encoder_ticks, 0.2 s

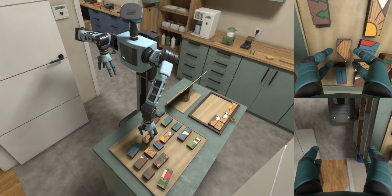R joints 111 14 -82 101 113 -98 1, 347 29 1169, 0 0 -100, 0 100 0, 112, tips 19 -66 131, 19 66 131, -19 66 131, -19 -66 131. L joints -38 134 -12 93 -39 42 82, 421 494 932, 0 0 -100, -4 100 0, 48, tips 19 32 130, 19 -32 131, -19 -32 131, -19 32 131. Torso joints 747. Base. Camera 890 900 1787, -56 -50 -66, -68 73 2
3314,2202,1113,3201,3334,934,2058,112,19,-66,131,19,66,131,-19,66,131,-19,-66,131,1619,3575,1906,3103,1601,2523,2986,48,19,32,130,19,-32,131,-19,-32,131,-19,32,131,747,0,0,2048

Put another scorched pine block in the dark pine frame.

3314,2201,1113,3200,3333,933,2058,112,19,-66,131,19,66,131,-19,66,131,-19,-66,131,1545,3561,1937,3072,1602,2493,2989,52,19,34,130,19,-34,131,-19,-35,131,-19,34,131,747,0,0,2048
